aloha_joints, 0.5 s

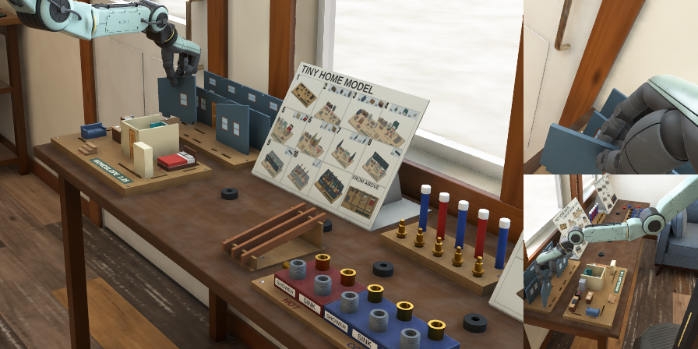R joints -79 38 48 9 -41 3, 171 766 136, -16 17 -97, 27 96 12, 1, tips 20 46 148, 30 67 150, 8 66 149, -13 51 68. Torso joints 785. Base. Camera 1340 -1194 721, -39 85 -36, 91 42 2
[-1.383, 0.659, 0.832, 0.163, -0.709, 0.060, 0.01, 0.020, 0.046, 0.148, 0.030, 0.067, 0.150, 0.008, 0.066, 0.149, -0.013, 0.051, 0.068, 0.785, 0.000, 0.000, 0.000]

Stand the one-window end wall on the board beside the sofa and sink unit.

[-1.401, 0.711, 0.755, 0.505, -0.815, -0.452, 0.00, 0.021, 0.061, 0.143, 0.029, 0.060, 0.147, 0.007, 0.059, 0.146, -0.013, 0.051, 0.068, 0.785, 0.000, 0.000, 0.000]
